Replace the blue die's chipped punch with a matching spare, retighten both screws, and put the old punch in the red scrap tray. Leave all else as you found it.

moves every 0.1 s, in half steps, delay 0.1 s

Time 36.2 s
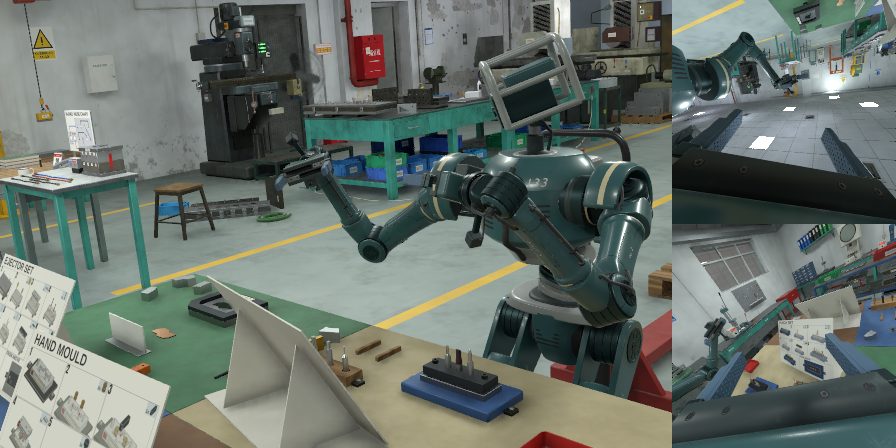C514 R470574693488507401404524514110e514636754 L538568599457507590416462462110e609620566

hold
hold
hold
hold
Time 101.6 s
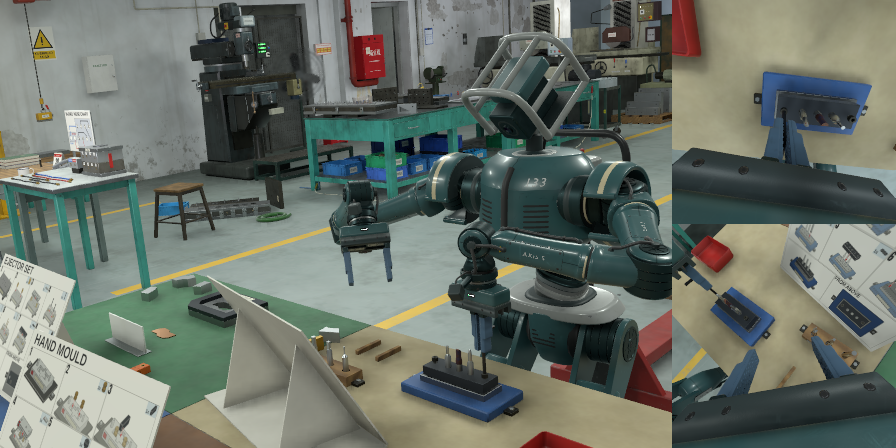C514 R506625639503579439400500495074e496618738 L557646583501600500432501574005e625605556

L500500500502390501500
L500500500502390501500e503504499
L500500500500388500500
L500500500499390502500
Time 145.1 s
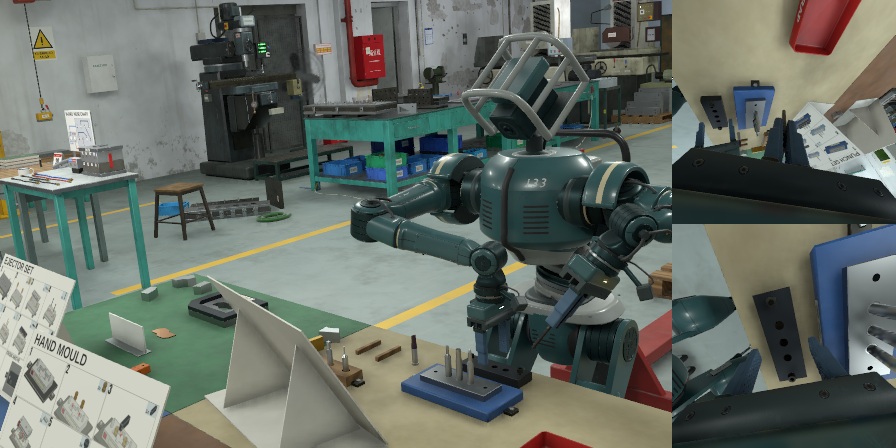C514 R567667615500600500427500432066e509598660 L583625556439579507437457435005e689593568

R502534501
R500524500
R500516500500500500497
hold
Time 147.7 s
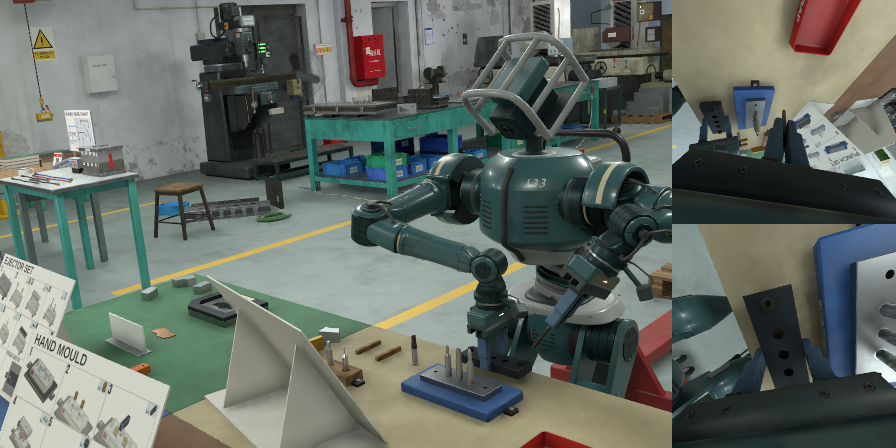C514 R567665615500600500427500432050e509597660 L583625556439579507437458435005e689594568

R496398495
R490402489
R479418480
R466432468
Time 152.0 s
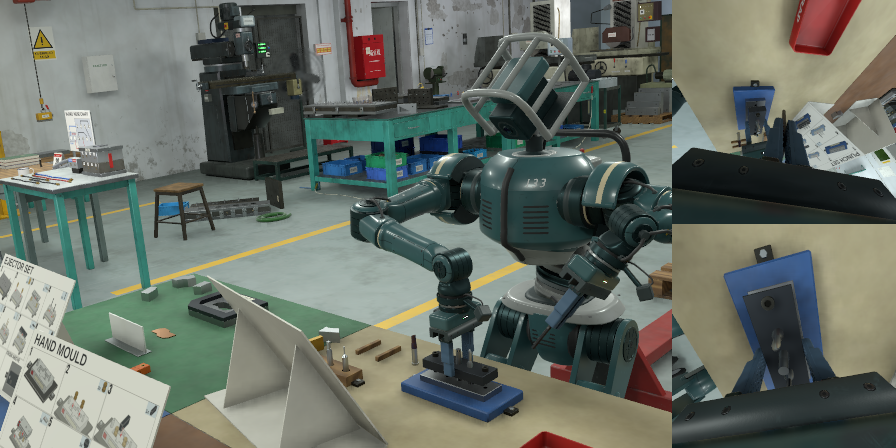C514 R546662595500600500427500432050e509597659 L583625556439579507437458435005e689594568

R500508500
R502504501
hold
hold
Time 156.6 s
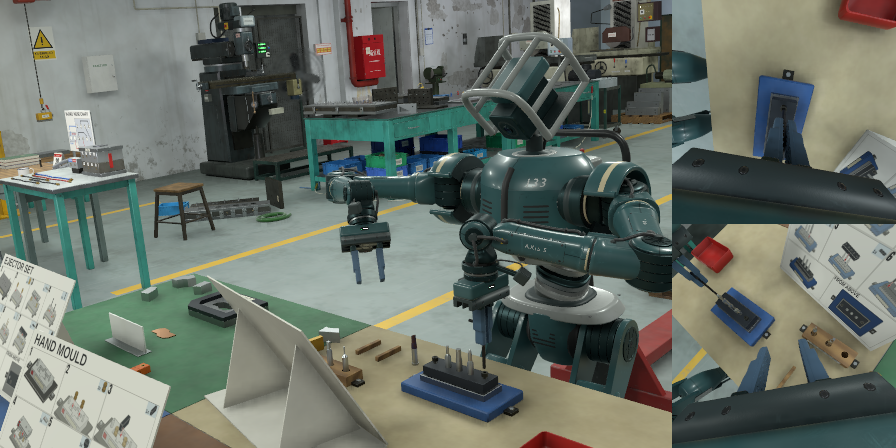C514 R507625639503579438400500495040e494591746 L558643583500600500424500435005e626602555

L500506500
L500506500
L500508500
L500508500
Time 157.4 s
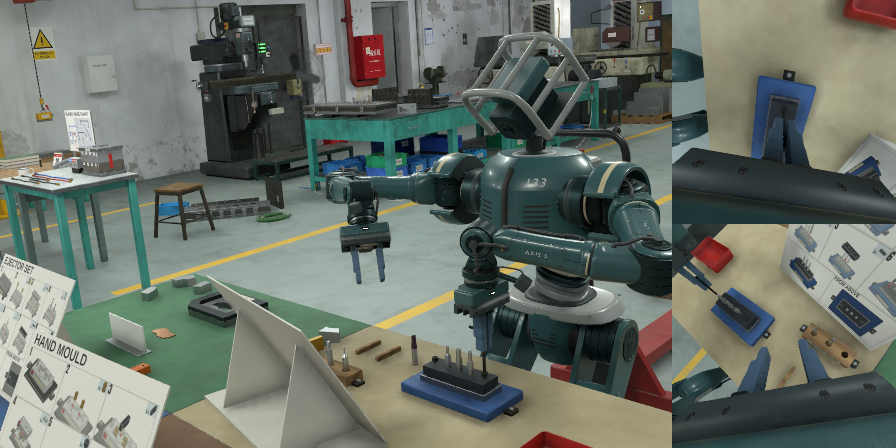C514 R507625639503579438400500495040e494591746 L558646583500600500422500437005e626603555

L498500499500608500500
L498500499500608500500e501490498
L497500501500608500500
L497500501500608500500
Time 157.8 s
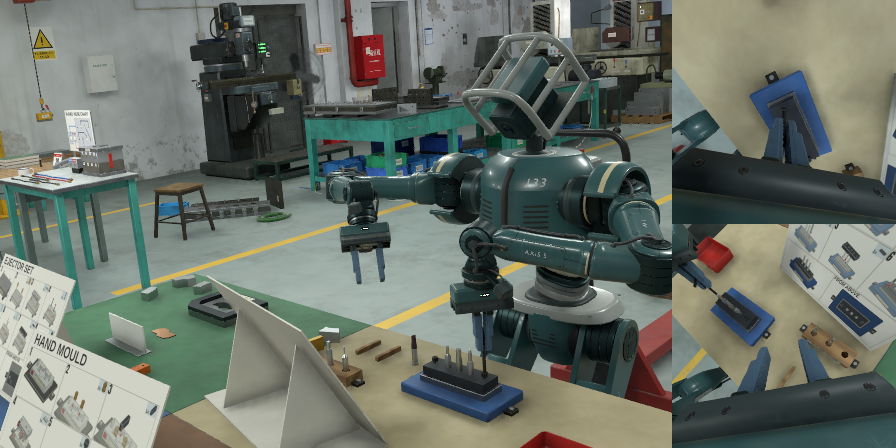C514 R507625639503579438400500495040e494591746 L557646583500600500401500512005e626601555

L499500502500610500500
L499500502500610500500
L499500502500608500500e504492498
L499500502500608500500
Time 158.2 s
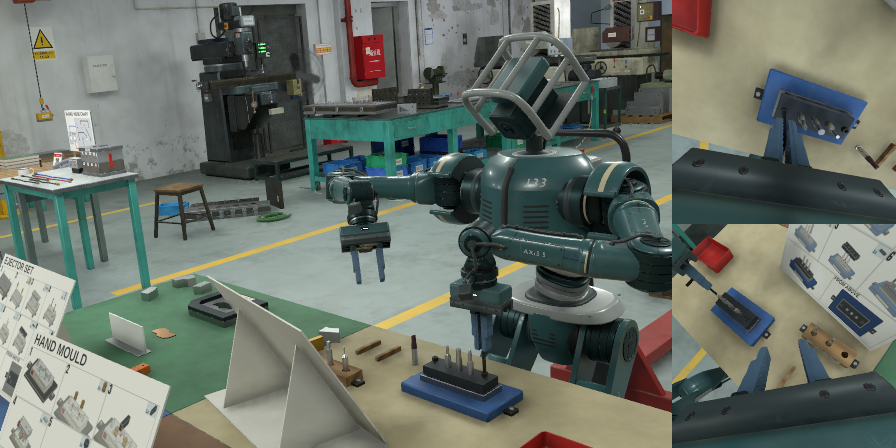C514 R507625639503579438400500495040e494591746 L557646583500600500440500580005e626601555

L500500500502610501500
L499500502502610501500
L499500502500608500500
L499500502500608500500
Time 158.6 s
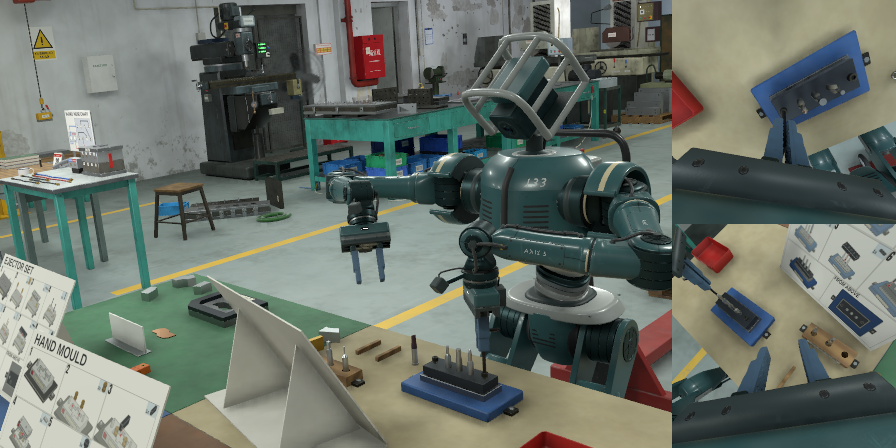C514 R507625639503579438400500495040e494591746 L557646584500600500517500599005e626600555

L500500500500610500500e497492501
L500500500500610500500
L502500501500610500500
L502500501500610500500
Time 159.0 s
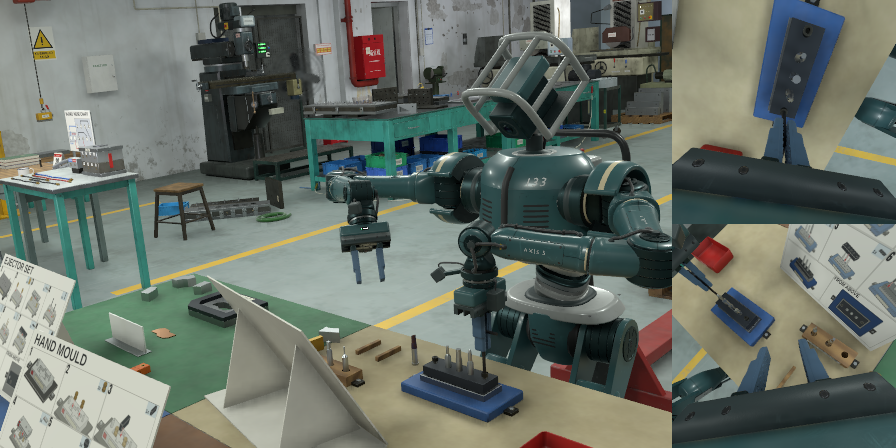C514 R507625639503579438400500495040e494591746 L557646584500600500583500556005e626599555

L502500501500608500500
L500500500502608501500e504490498
L500500500502610501500
L500500500500610500500
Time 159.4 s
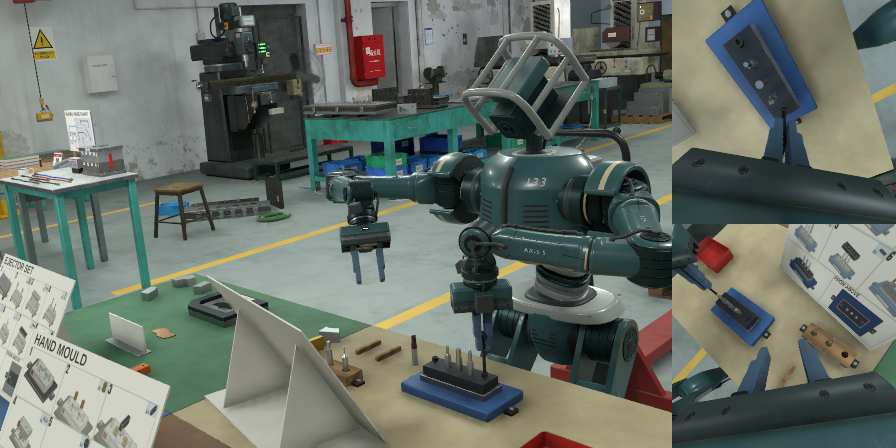C514 R507625639503579438400500495040e494592746 L557646584500600500598500478005e626598555

L500500500500610500500
L501500498500608500500
L501500498502608501500
L501500498502610501500e503492499
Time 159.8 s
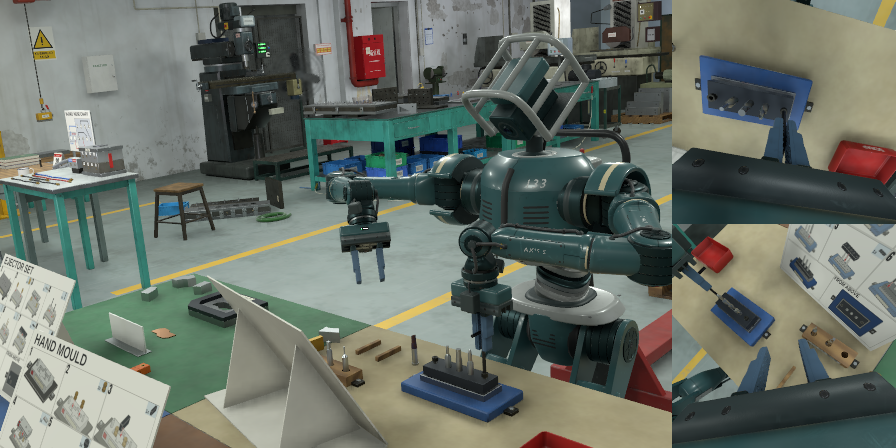C514 R507625639503579438400500495040e494592746 L558646584500600500551500414005e627599555

L501500498500610500500
L500500500500600500500
L500494500500556500500
L500488500500504500500
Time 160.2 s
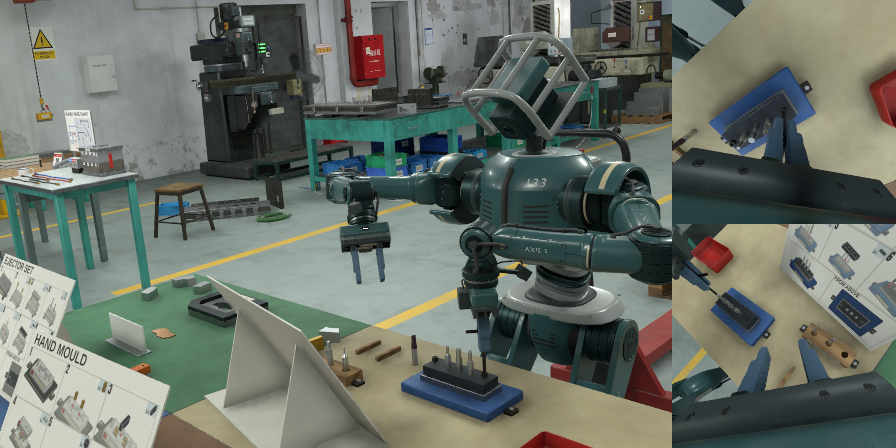C514 R507625639503579438400500495040e494592746 L558646584500600500480500402005e627598555

L500488500500450500500
L500496500500410500500
L500500500500394500500
L500500500500392500500e500496500
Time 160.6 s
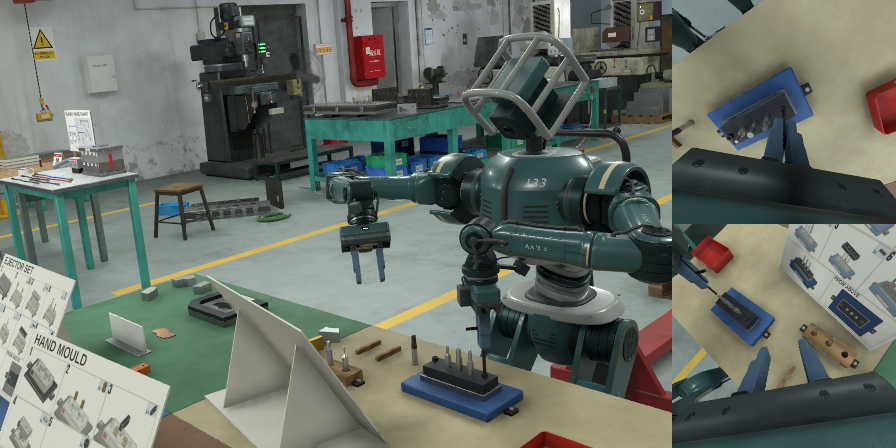C514 R507625639503579438400500495040e494591746 L558644584500600500513500401005e627597555

L500500500498392499500
L498500499498392499500
L498500499500392500500
L498500499500390500500
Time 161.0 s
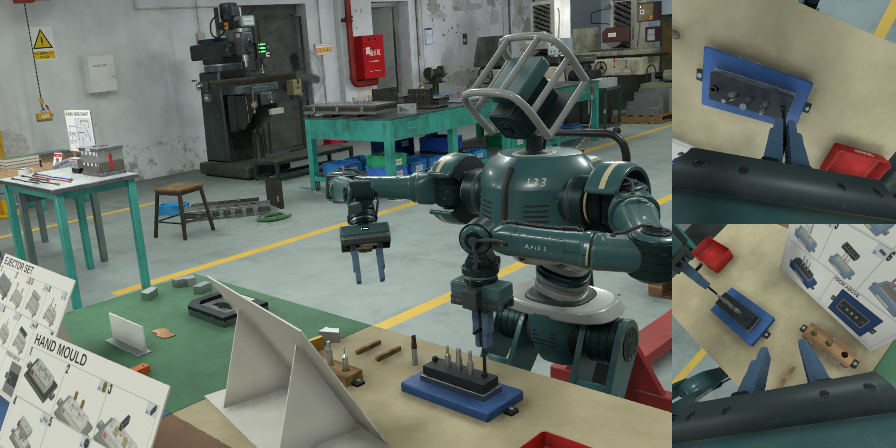C514 R507625639503579438400500495040e494591746 L558644583500600500586500449005e626598555

L500500500500390500500e500498500
L500500500498392499500
L501500498498392499500
L500500500500392500500
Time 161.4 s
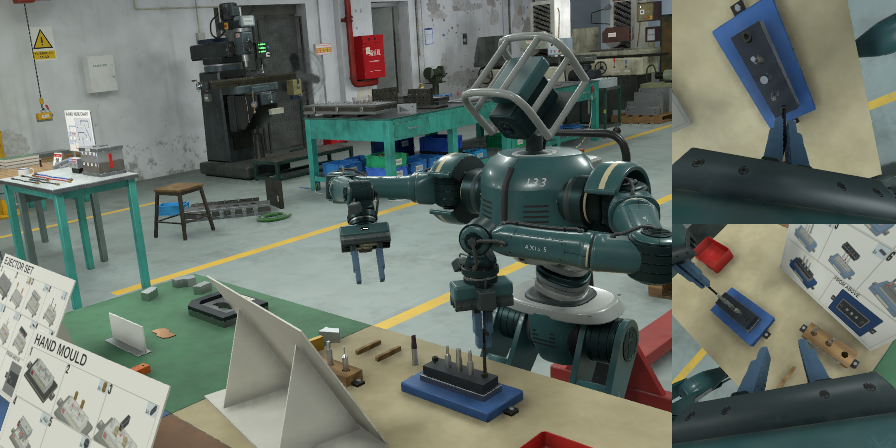C514 R507625639503579438400500495040e494591746 L557644583500600500596500527005e626598555

L500500500500392500500
L500500500500390500500e500498500
L500500500500390500500
L500498500500392500500
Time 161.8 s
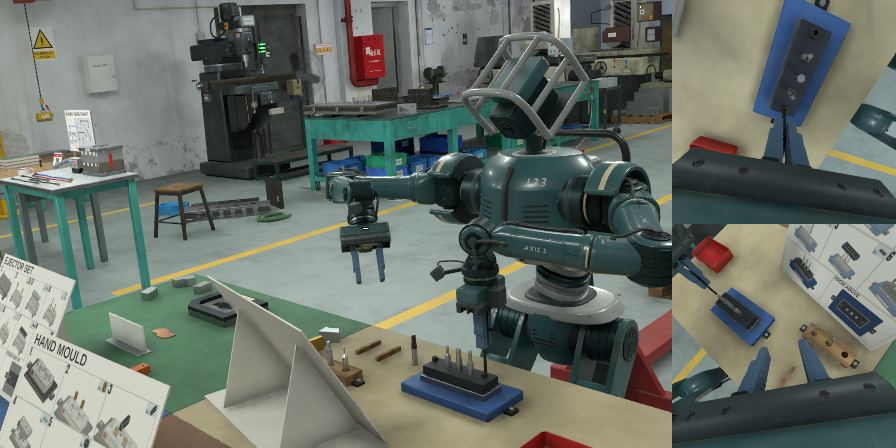C514 R507625639503579438400500495040e494591746 L557644583500600500546500589005e626598555

L500500500498392499500
L500500500498392499500e497498501
L500500500500390500500
L500500500499390502500
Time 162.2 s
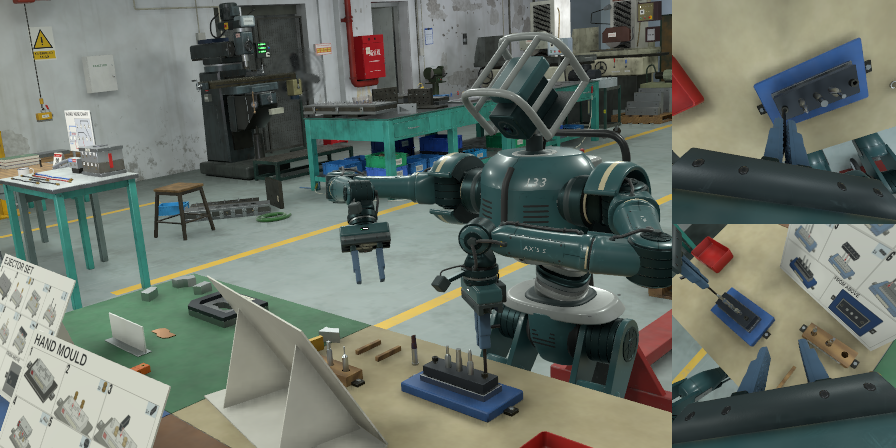C514 R507625639503579438400500495040e494591746 L557644583501600500468500595005e626599555

L500500500500392500500
L500500500500392500500e497500501
L500500500500390500500
L500500500499390502500
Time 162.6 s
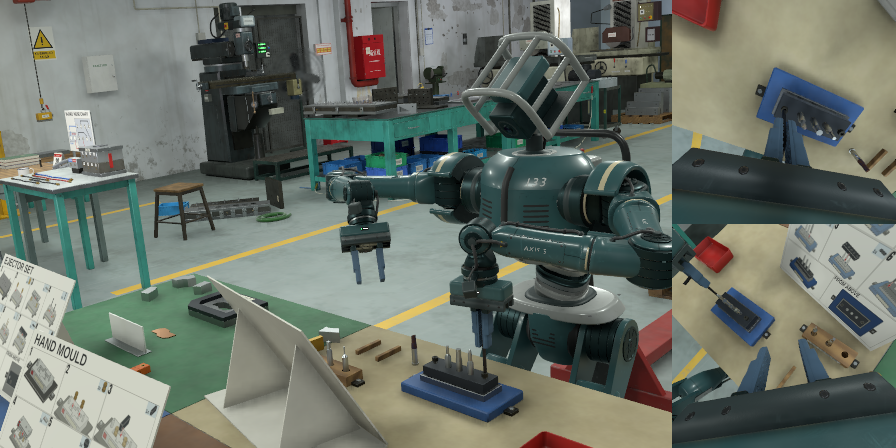C514 R507625639503579438400500495040e494592746 L557644583500600500409500542005e626600555

L500500500499392502500
L500500500500400500500e500498500
L500500500500436500500
L500502500500476500500
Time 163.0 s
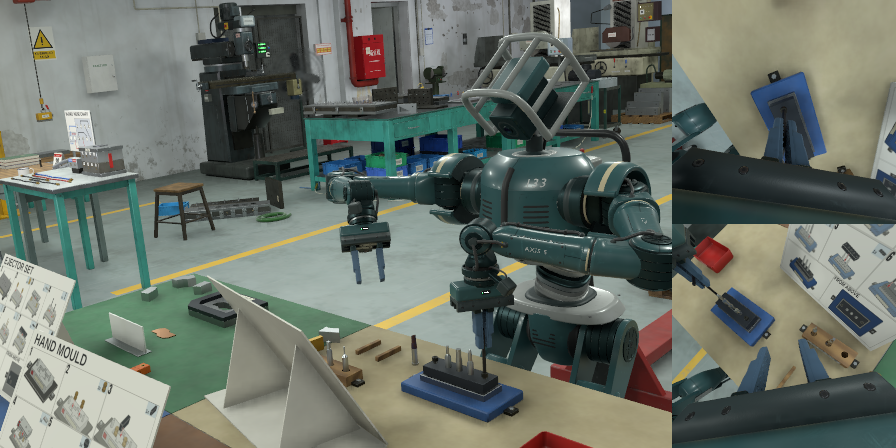C514 R507625639503579438400500495040e494591746 L557644583500600500405500469005e626600555

L500508500
L500510500
L500508500
hold
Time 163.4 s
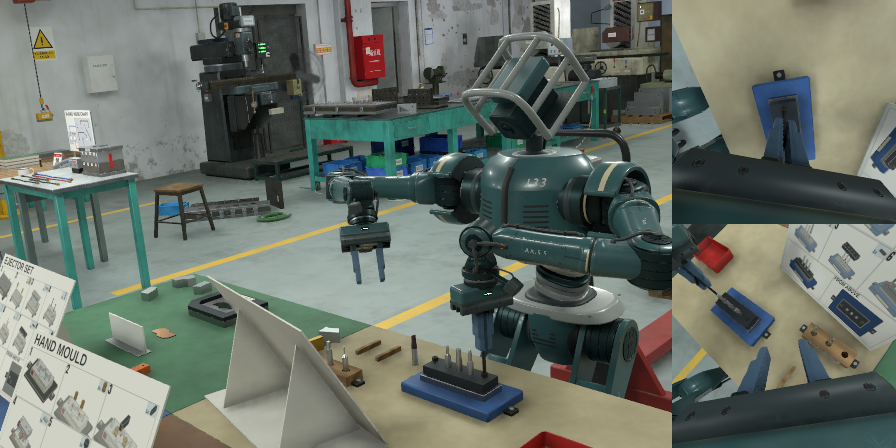C514 R507625639503579438400500495040e494591746 L557646583500600500406500465005e626601555

hold
L500500500500544500500
L498500499500590500500
L497500501500610500500
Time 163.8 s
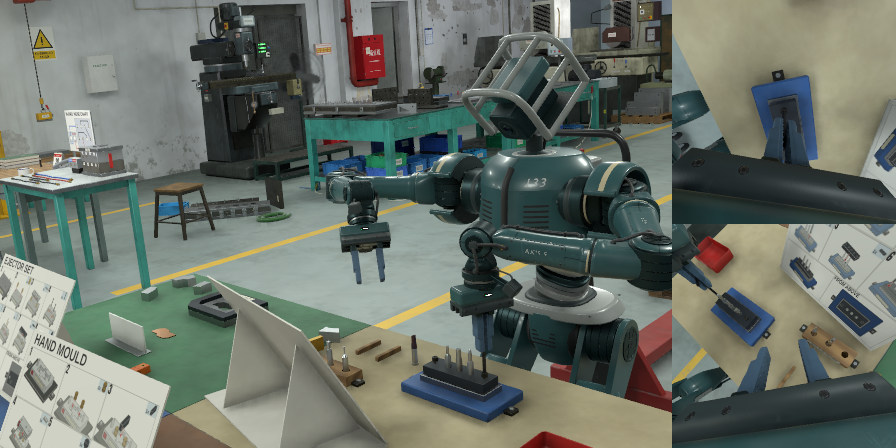C514 R507625639503579438400500495040e494591746 L557646583500600500401500486005e626601555

L497500501500610500500
L497500501500610500500e501490498
L499500502500610500500
L499500502500610500500
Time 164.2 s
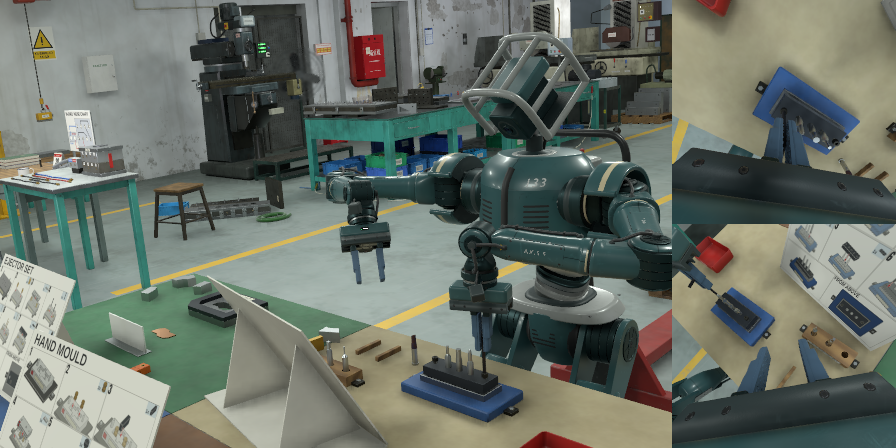C514 R507625639503579438400500495040e494591746 L557646583500600500422500563005e626599555

L499500502502610501500
L500500500502610501500
L499500502500610500500
L499500502500610500500e497494501
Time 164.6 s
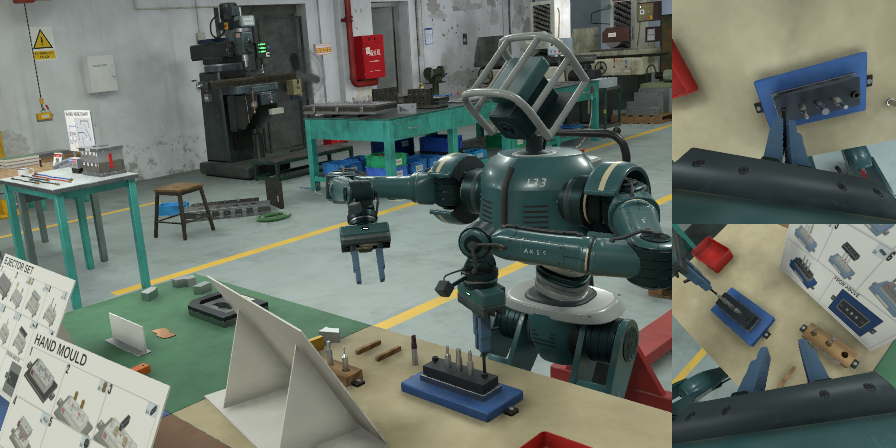C514 R507625639503579438400500495040e494591746 L557646584500600500493500600005e626600555

L499500502500610500500
L500500500502610501500
L500500500500610500500
L500500500500610500500e504494498
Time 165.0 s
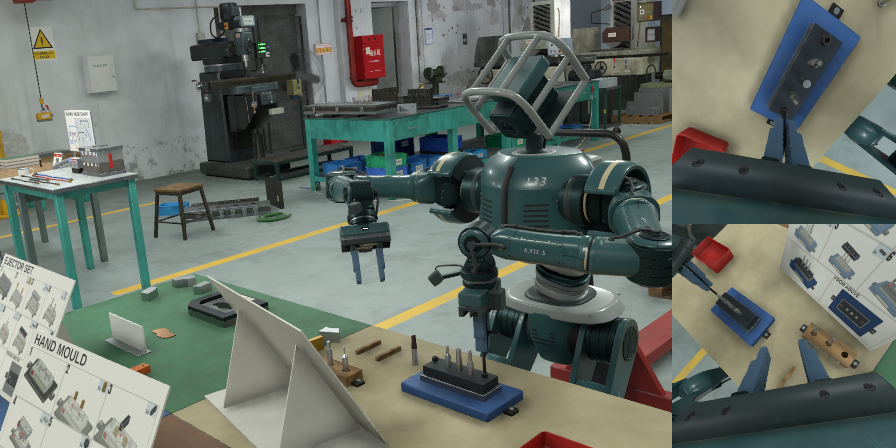C514 R507625639503579438400500495040e494591746 L557646584500600500568500573005e626599555

L502500501500610500500
L502500501500610500500
L502500501500610500500
L500500500502610501500e500494500
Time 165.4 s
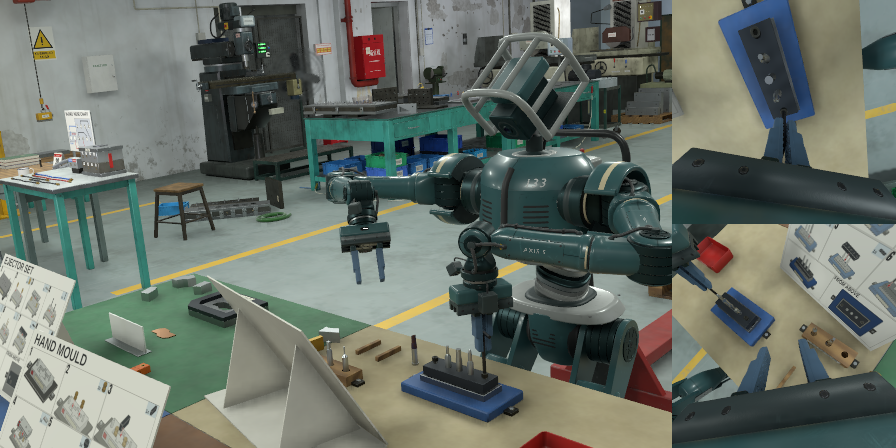C514 R507625639503579438400500495040e494591746 L557646584500600500600500501005e626598555

L501500498502610501500
L501500498500610500500
L501500498500612500500
L501500498500612500500
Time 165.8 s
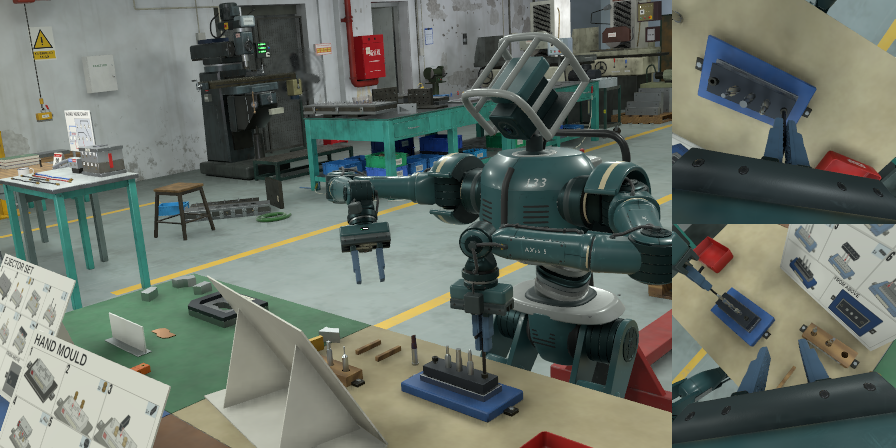C514 R507625639503579438400500495040e494591746 L558646584500600500569500427005e626598555

L501500498500610500500e500494500
L501500498500610500500
L501500498500602500500
L500494500500556500500
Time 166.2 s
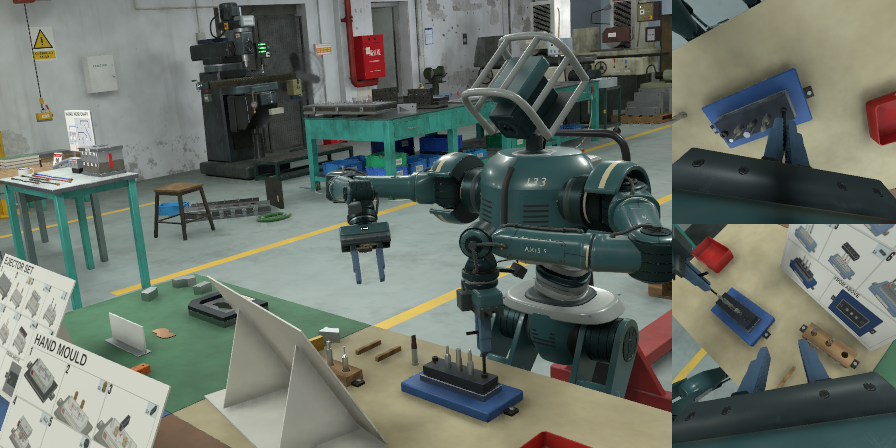C514 R507625639503579438400500495040e494591746 L558646584500600500494500400005e627597555

L500488500500502500500
R500500500 L500488500500448500500
L500496500500412500500e497494501
L500500500500396500500
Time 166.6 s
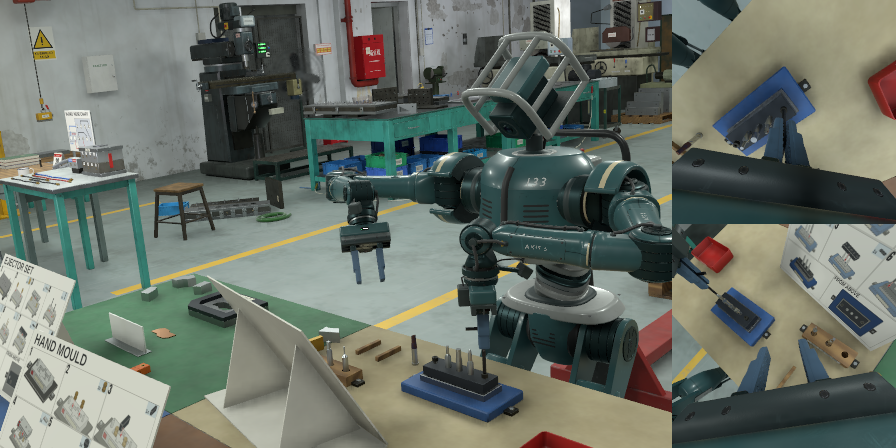C514 R507625639503579438400500495040e494591746 L558644584500600500504500400005e627596555

L500500500500392500500
L499500502500392500500
L498500499498392499500e495498501
L498500499498392499500
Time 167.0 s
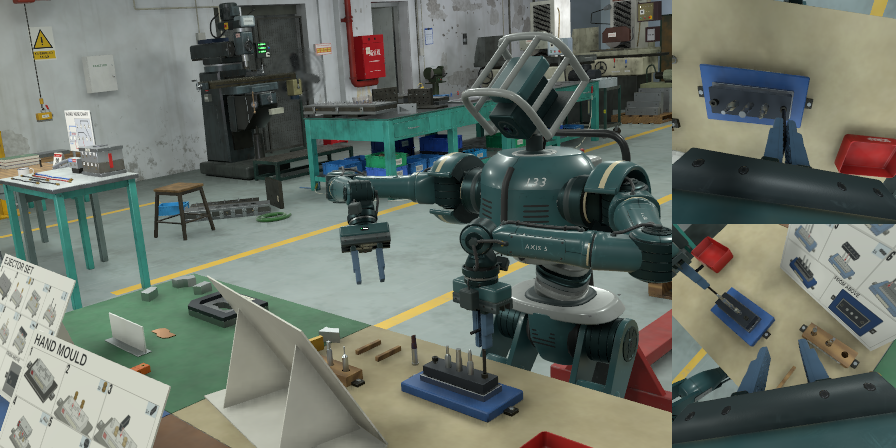C514 R507625639503579438400500495040e494591746 L558645584500600500575500434005e626597555

L498500499500392500500
L500500500500390500500
L501500498500390500500e500498500
L500500500500390500500
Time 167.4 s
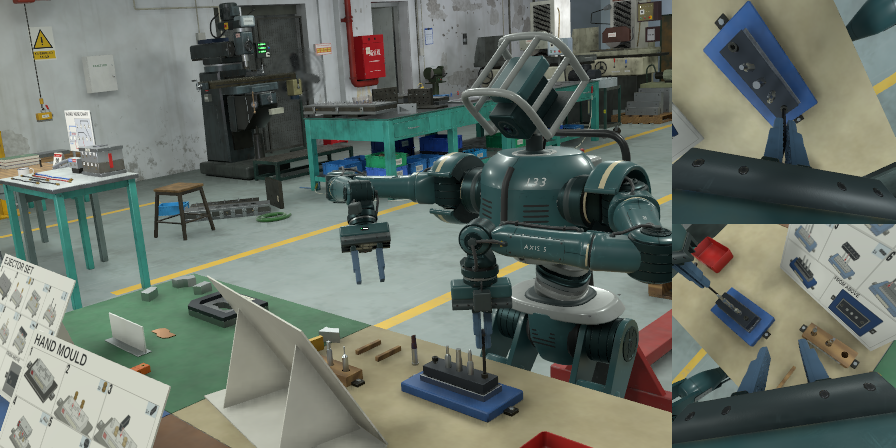C514 R507625639503579438400500495040e494591746 L557645583500600500600500508005e626597555

L500500500500390500500
L500500500498392499500
L500500500498392499500e497498501
L500500500500392500500
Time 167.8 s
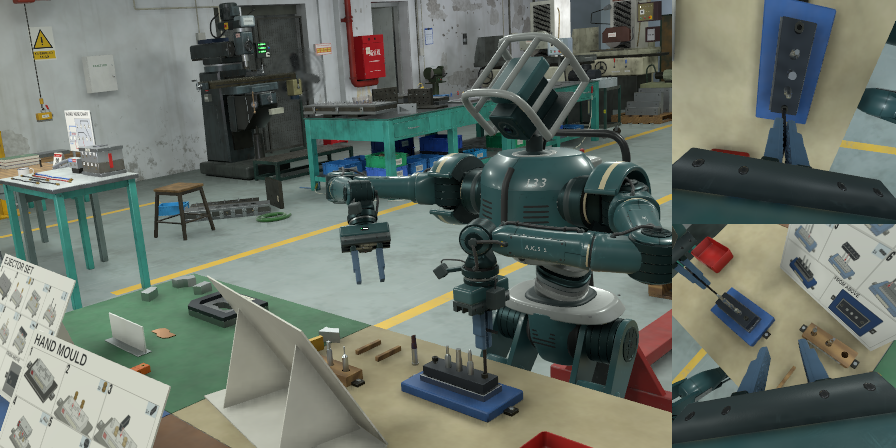C514 R507625639503579438400500495040e494591746 L557645583500600500563500578005e626597555

L500500500500392500500
L500500500500390500500
L500498500499390502500e500496500
L500500500500392500500
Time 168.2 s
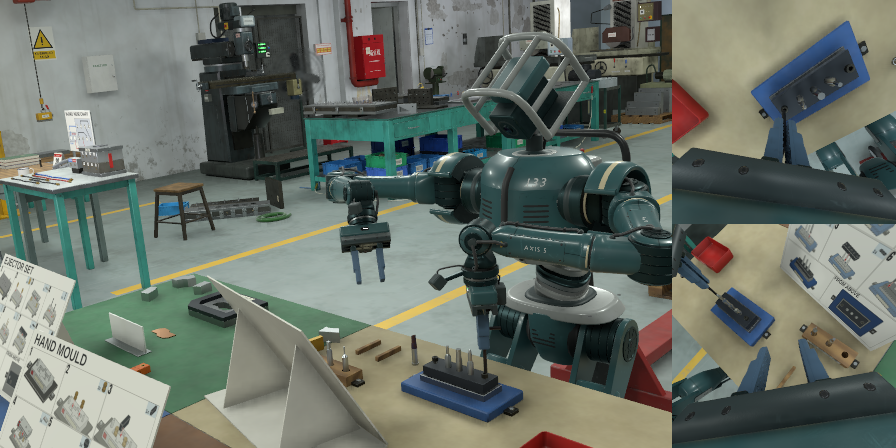C514 R507625639503579438400500495040e494591746 L557645583500600500487500599005e626598555

L500500500500392500500
L500500500500390500500
L500500500500390500500
L500500500500392500500e500498500
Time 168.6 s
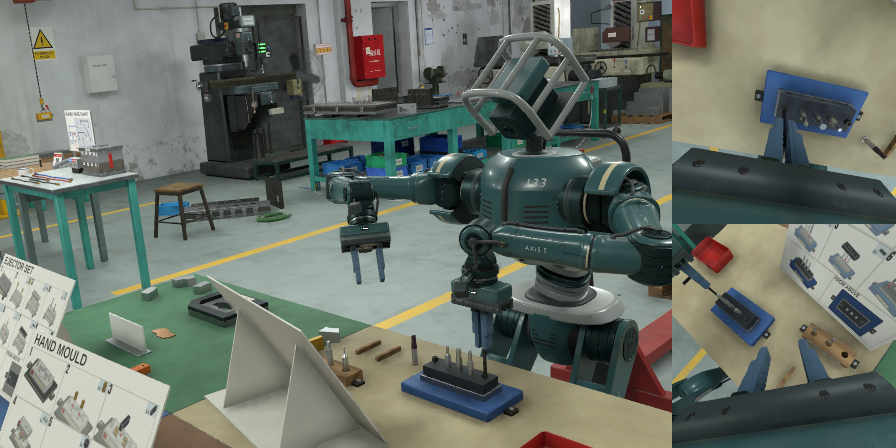C514 R507625639503579438400500495040e494591746 L557645583500600500419500559005e626599555

L500500500500392500500
L500498500500390500500
L500500500500398500500
L500502500498436499500
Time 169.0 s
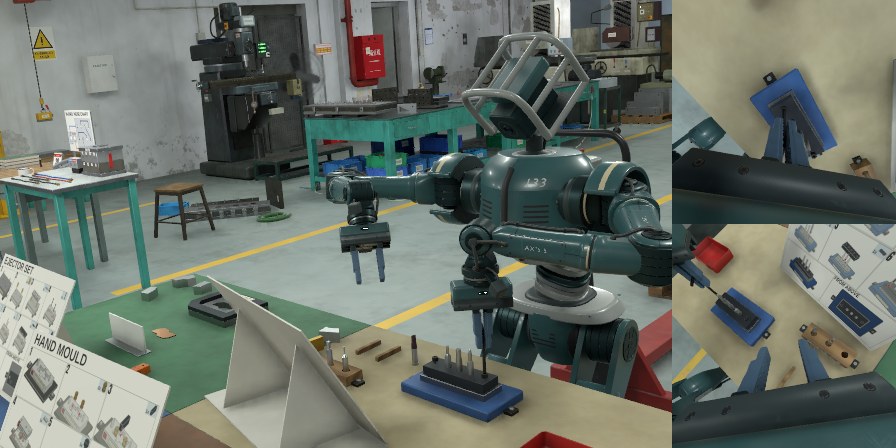C514 R507625639503579438400500495040e494591746 L557644583500600500400500492005e627599555

L500504500
L500508500500496500500
L500510500
L500508500
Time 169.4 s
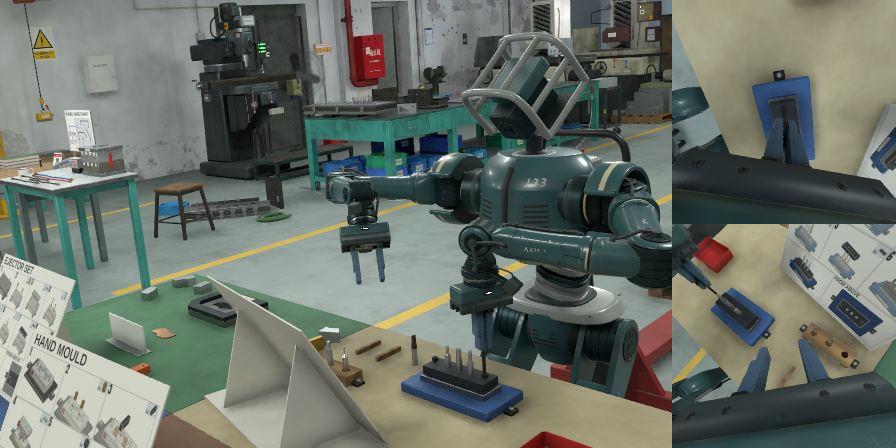C514 R507625639503579438400500495040e494591746 L557646583500600500407500464005e626600555

hold
hold
L500500500500546500500e504492498
L498500499500592500500
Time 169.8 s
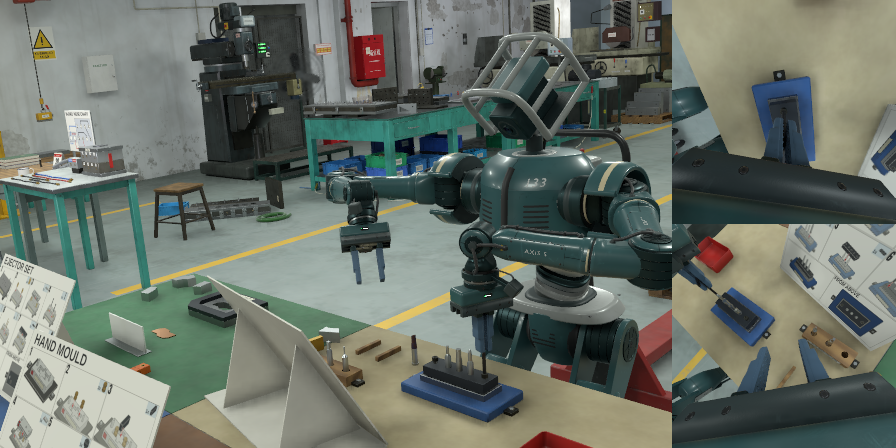C514 R507625639503579438400500495040e494592746 L557646583500600500405500467005e626599555

L498500499500608500500
L498500499500610500500
L497500501500610500500
L497500501500610500500e497494501
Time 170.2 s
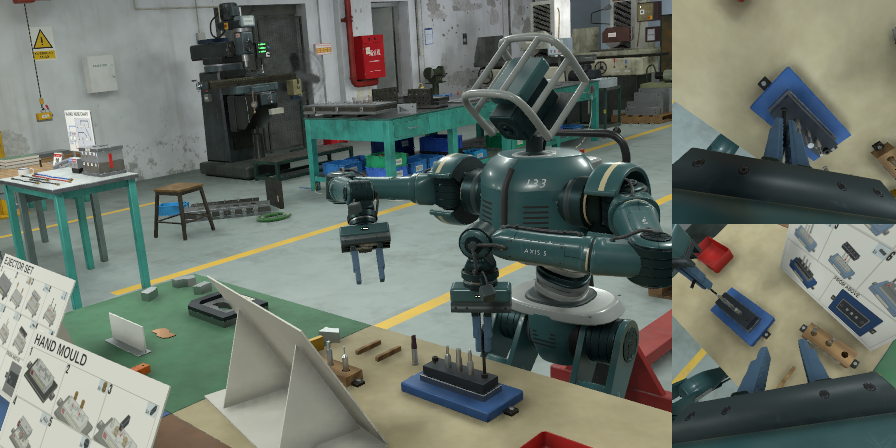C514 R507625639503579438400500495040e494592746 L557646583500600500411500546005e626599555

L499500502500610500500
L500500500502610501500
L500500500502610501500
L499500502500610500500e501492498
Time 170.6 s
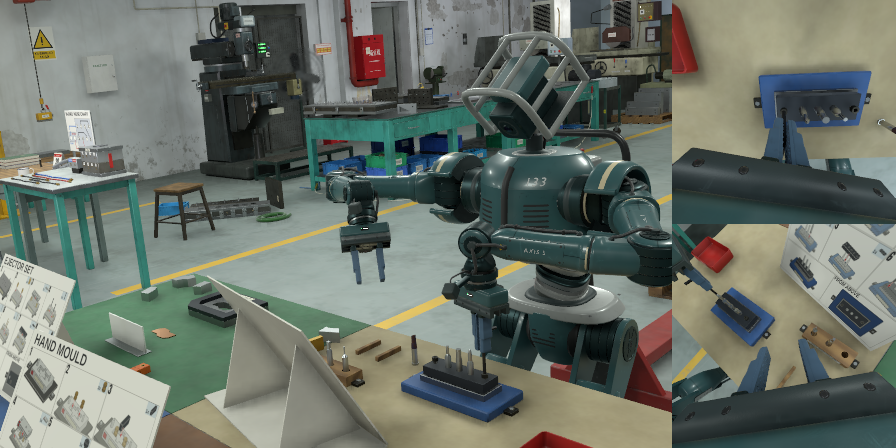C514 R507625639503579438400500495040e494591746 L557646583500600500472499596005e626599555

L499500502498610499500
L499500502500610500500
L500500500502612501500
L502500501502612501500
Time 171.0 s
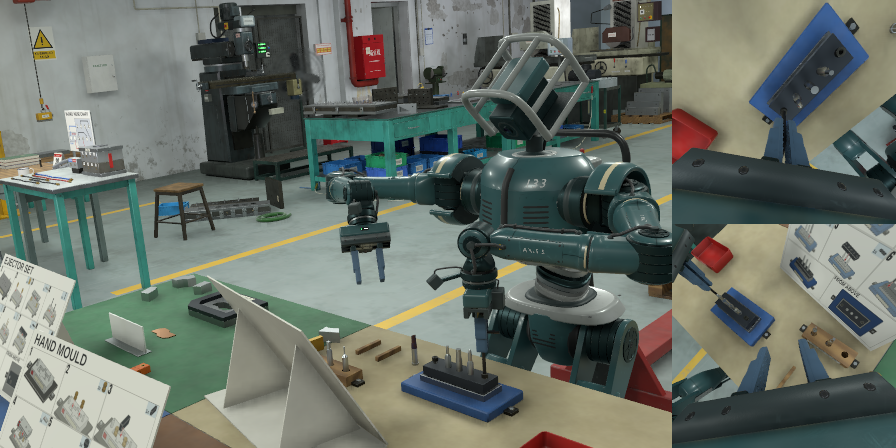C514 R507625639503579438400500495040e494592746 L557646584500600500551500586005e626598555

L502500501499610502500e503494499
L502500501499610502500
L500500500500610500500
L500500500500610500500
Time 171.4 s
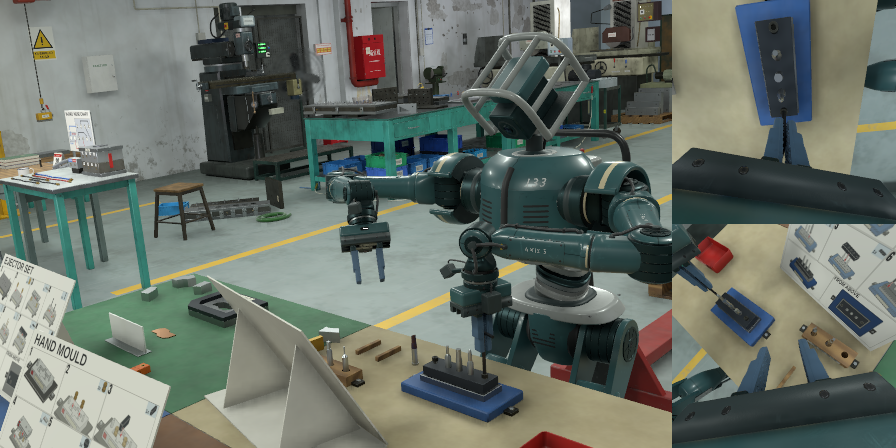C514 R507625639503579438400500495040e494591746 L557646584500600500598500521005e626597555

L500500500500610500500
L500500500500610500500e500494500
L501500498500610500500
L501500498500612500500
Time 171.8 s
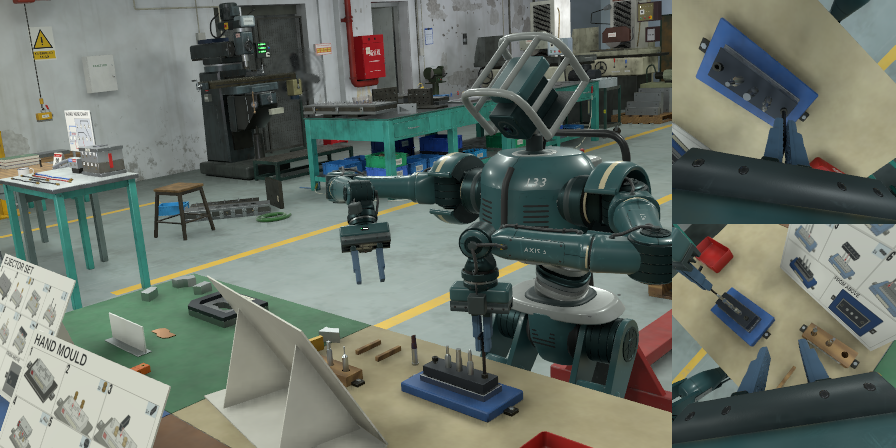C514 R507625639503579438400500495040e494591746 L558646584500600500582500443005e626597555

L501500498502610501500
L501500498500610500500
L501500498500610500500e504492498
L501498498500602500500
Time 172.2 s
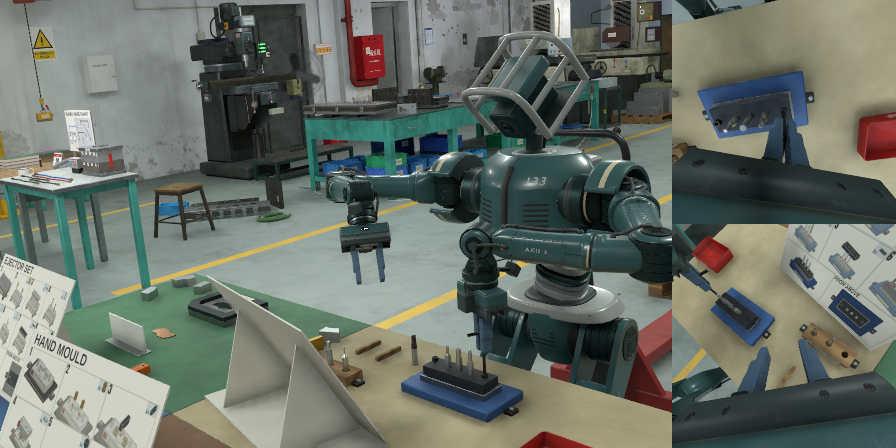C514 R507625639503579438400500495040e494591746 L558646584500600500514500401005e627596554

L500492500500558500500
L500486500500504500500
L500490500500448500500
L498496499500410500500
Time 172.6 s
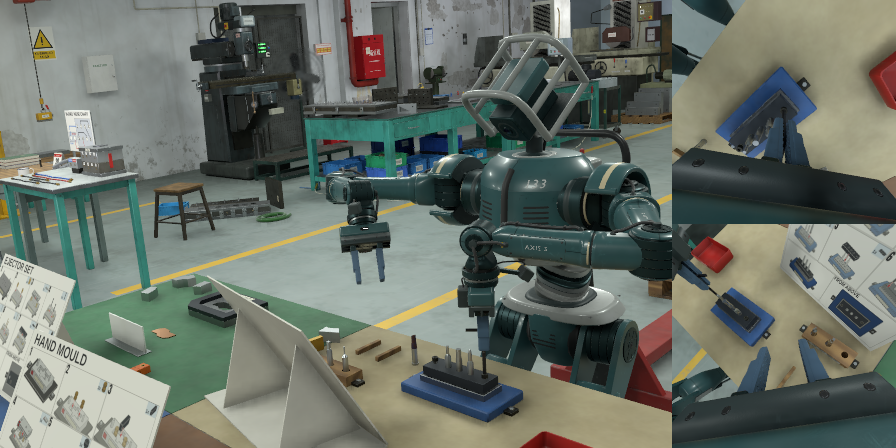C514 R507625639503579438400500495040e494592746 L558645584500600500487500401005e627596554

L498500499500396500500
L499500502498392499500e495496501
L500500500498392499500
L500500500500392500500
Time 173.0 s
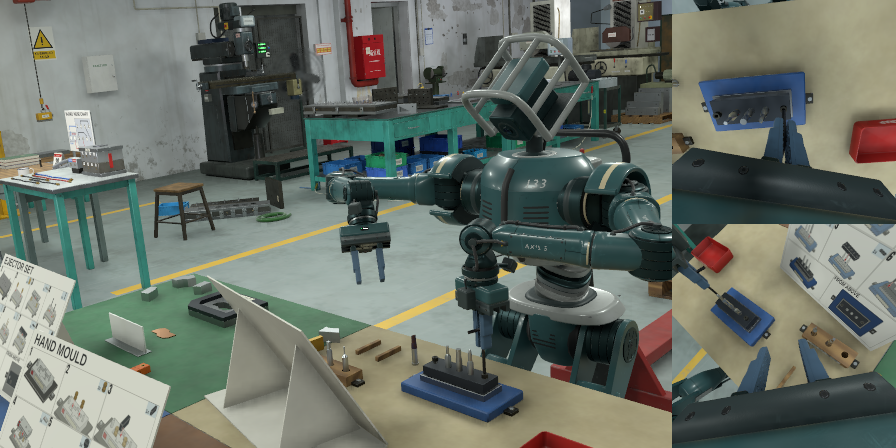C514 R507625639503579438400500495040e494592746 L557644584500600500560500420005e626596555

L500502500500392500500
L500500500500390500500e500498500
L498498499500392500500
L499498497500392500500
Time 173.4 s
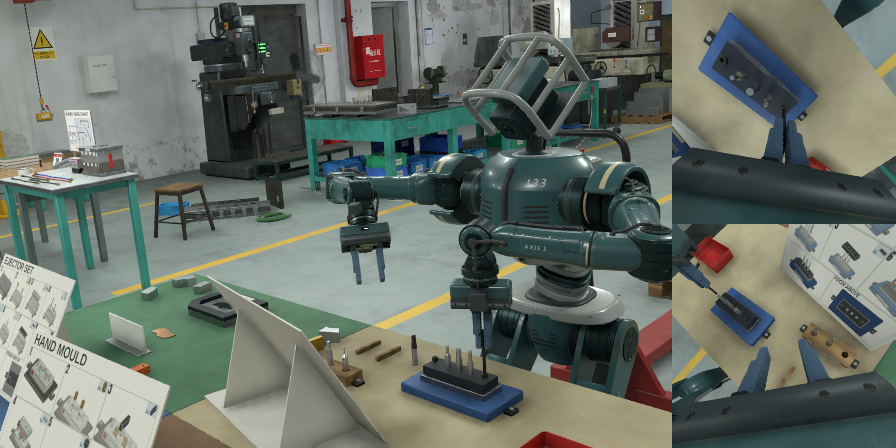C514 R507625639503579438400500495040e494591746 L557645583500600500599500488005e627596555

L501502498498390499500
L500500500498390499500e497498501
L499500502500392500500
L500500500500392500500
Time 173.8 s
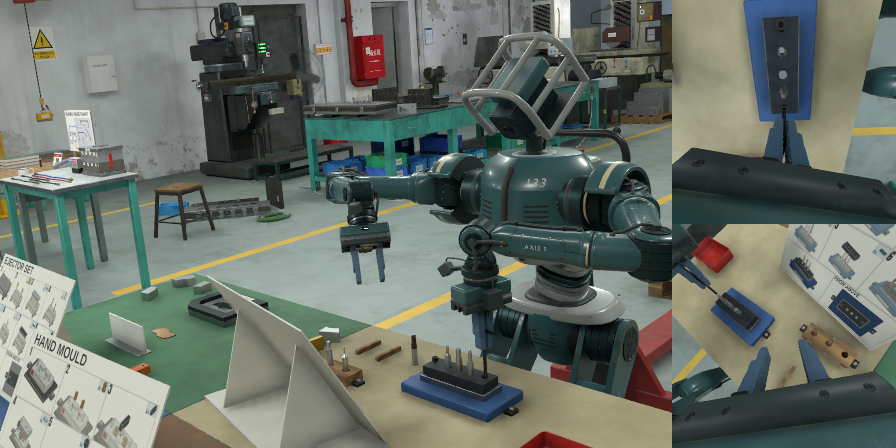C514 R507625639503579438400500495040e494591746 L557645583500600500577500563005e626596555

L501500498500390500500
L500500500500390500500e500498500
L500500500500392500500
L500500500500392500500
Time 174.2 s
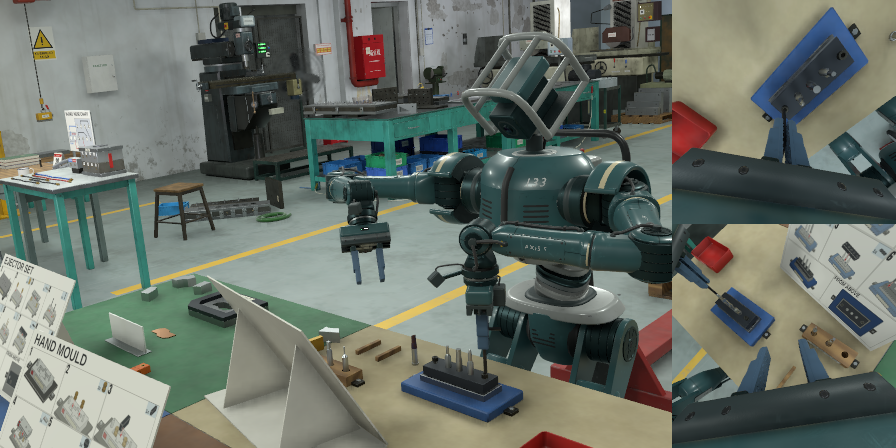C514 R507625639503579438400500495040e494591746 L557645583500600500507500600005e626597555

L500500500500390500500
L500500500498392499500e497498501
L500500500498392499500
L500500500499390502500
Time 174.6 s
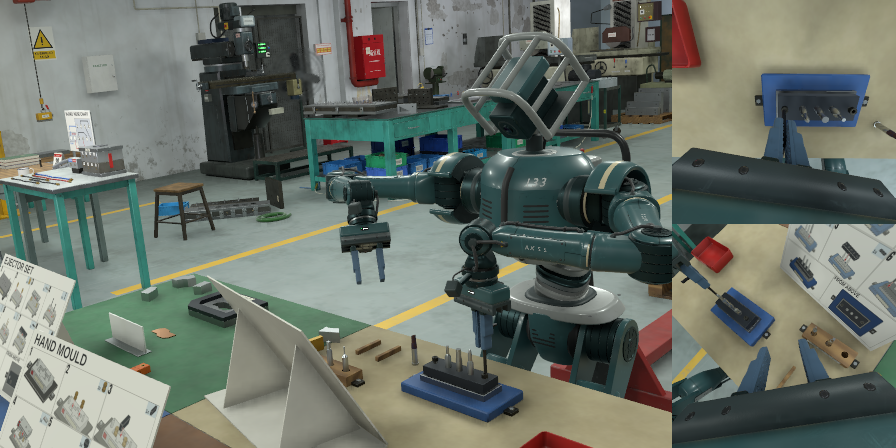C514 R507625639503579438400500495040e494591746 L557645583500600500433500574005e626597555

L500500500499390502500e500500500
L500498500500392500500
L499498502500392500500
L500500500500398500500
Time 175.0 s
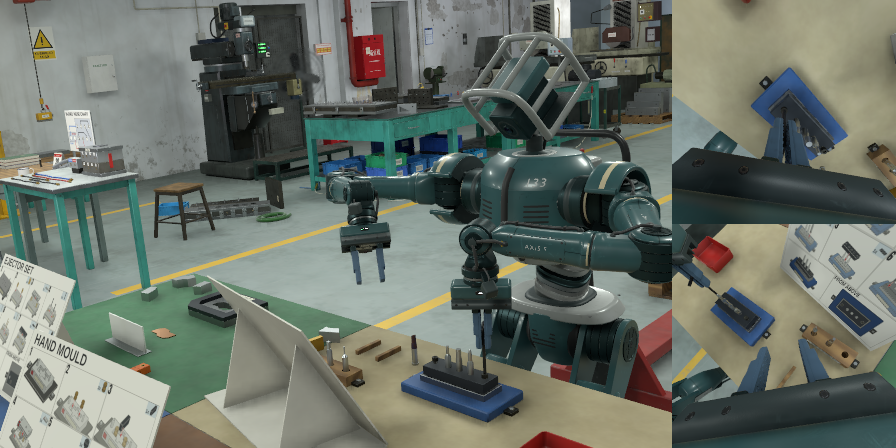C514 R507625639503579438400500495040e494592746 L557645583500600500401500513005e626597555

L500502500500436500500
L500504500500476500500
L500508500
L500510500
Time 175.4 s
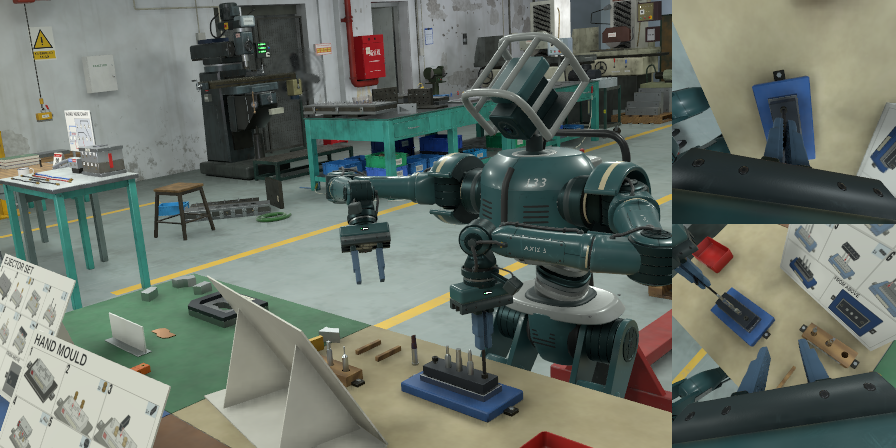C514 R507625639503579438400500495040e494591746 L557645583500600500407500464005e626598555

hold
L500502500
hold
hold
L500500500500544500500e504492498
